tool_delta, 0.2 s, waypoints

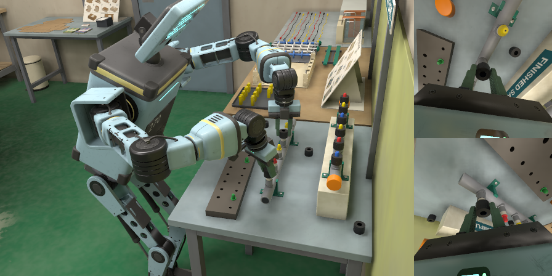R 137 731 1048, 28 94 18, -54 0 84, 30. L 225 731 1289, 0 100 0, 99 0 -11, 30. Base. Camera 855, -4 49 87, 100 8 0

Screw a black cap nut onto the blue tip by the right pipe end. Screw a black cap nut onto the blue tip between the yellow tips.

R503500509500500500490 L500500510500500500490
